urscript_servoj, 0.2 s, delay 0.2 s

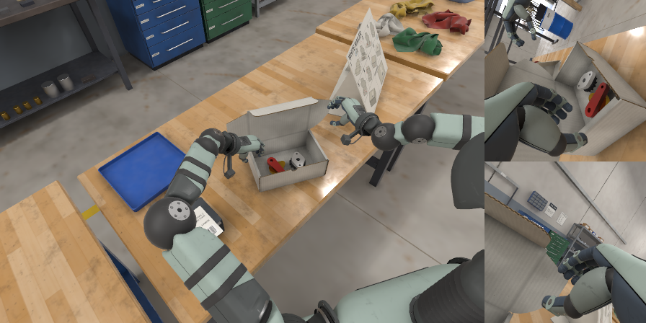R joints 119 46 68 114 33 47 -28, 622 -138 215, 63 27 -72, 77 -16 62, 36, tips 12 15 105, 17 63 106, 4 64 105, -10 64 102. L joints 121 34 47 79 13 -38 -99, 610 127 124, 25 -12 -96, -17 97 -17, 33, tips 12 -17 105, 18 -63 105, 3 -62 105, -11 -62 102. Torso joints 616. Base. Camera 25 268 814, 64 -12 -76, -26 -96 -7
servoj([2.0778, 0.8057, 1.1905, 1.9875, 0.5780, 0.8167, -0.4967]) # right
rq_move(140) # right
set_thumb([0.012, 0.015, 0.105]) # right
set_index([0.017, 0.063, 0.106]) # right
set_middle([0.004, 0.064, 0.105]) # right
set_ring([-0.010, 0.064, 0.102]) # right
servoj([2.1135, 0.5870, 0.8161, 1.3706, 0.2204, -0.6645, -1.7247]) # left
rq_move(151) # left
set_thumb([0.012, -0.017, 0.105]) # left
set_index([0.018, -0.063, 0.105]) # left
set_middle([0.003, -0.062, 0.105]) # left
set_ring([-0.011, -0.062, 0.102]) # left
set_torso([0.616])
set_base([0.000, 0.000, 0.0000])

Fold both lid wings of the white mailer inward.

servoj([2.0616, 0.8665, 1.2229, 1.8305, 0.5398, 0.4914, -0.4626]) # right
rq_move(141) # right
set_thumb([0.013, 0.014, 0.105]) # right
set_middle([0.004, 0.064, 0.106]) # right
servoj([2.0437, 0.7412, 1.0081, 1.3610, 0.3164, -0.6310, -1.3573]) # left
rq_move(137) # left
set_thumb([0.012, -0.014, 0.105]) # left
set_index([0.017, -0.064, 0.105]) # left
set_middle([0.003, -0.063, 0.106]) # left
set_ring([-0.011, -0.064, 0.102]) # left
set_base([0.000, 0.000, -0.0001])
